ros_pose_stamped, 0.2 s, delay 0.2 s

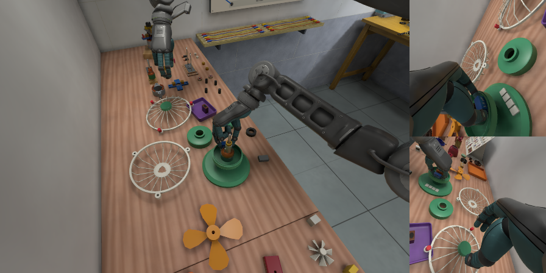R 480 -337 199, 0 0 -100, 43 90 0, 54, tips 15 12 125, 24 82 125, 6 81 125, -10 40 66. L 386 -33 88, 10 38 -92, -97 25 -1, 13, tips 15 -26 124, 15 -64 125, 7 -45 62, -10 -43 56. Base. Camera 568 296 560, -21 -61 -76, -94 34 -1
right_pose: {position: {x: 0.4801, y: -0.3375, z: 0.1991}, orientation: {x: -0.222, y: -0.975, z: -0.002, w: 0.002}}
right_gripper: {position: 0.0541}
right_thumb: {thumb_x: 0.0148, thumb_y: 0.0124, thumb_z: 0.1247}
right_index: {index_x: 0.0237, index_y: 0.0815, index_z: 0.1250}
right_middle: {middle_x: 0.0059, middle_y: 0.0813, middle_z: 0.1253}
right_ring: {ring_x: -0.0098, ring_y: 0.0405, ring_z: 0.0661}
left_pose: {position: {x: 0.3864, y: -0.0327, z: 0.0882}, orientation: {x: -0.599, y: 0.775, z: 0.121, w: 0.161}}
left_gripper: {position: 0.0128}
left_thumb: {thumb_x: 0.0147, thumb_y: -0.0263, thumb_z: 0.1239}
left_index: {index_x: 0.0151, index_y: -0.0637, index_z: 0.1252}
left_middle: {middle_x: 0.0066, middle_y: -0.0446, middle_z: 0.0623}
left_ring: {ring_x: -0.0100, ring_y: -0.0431, ring_z: 0.0561}
base: {forward: 0.0000, left: 0.0000, turn_left: 0.000}

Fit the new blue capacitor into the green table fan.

right_pose: {position: {x: 0.4802, y: -0.3383, z: 0.1991}, orientation: {x: -0.222, y: -0.975, z: -0.002, w: 0.002}}
right_thumb: {thumb_x: 0.0145, thumb_y: 0.0122, thumb_z: 0.1248}
right_index: {index_x: 0.0237, index_y: 0.0816, index_z: 0.1250}
right_middle: {middle_x: 0.0059, middle_y: 0.0812, middle_z: 0.1253}
right_ring: {ring_x: -0.0098, ring_y: 0.0399, ring_z: 0.0655}
left_pose: {position: {x: 0.3863, y: -0.0327, z: 0.0884}, orientation: {x: -0.599, y: 0.775, z: 0.122, w: 0.160}}
left_gripper: {position: 0.0141}
left_thumb: {thumb_x: 0.0147, thumb_y: -0.0242, thumb_z: 0.1239}
left_index: {index_x: 0.0151, index_y: -0.0658, index_z: 0.1252}
left_ring: {ring_x: -0.0100, ring_y: -0.0432, ring_z: 0.0561}
base: {forward: 0.0002, left: 0.0001, turn_left: 0.000}
